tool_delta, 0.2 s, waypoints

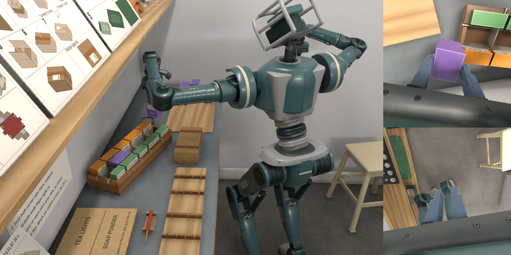R 536 693 1874, 1 100 1, 100 -1 6, 15. L -203 752 1603, -1 100 1, -52 0 -85, 48. Base. Camera 943, -1 49 87, 100 3 0

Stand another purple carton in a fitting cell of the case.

R500500500 L513562500500501472492
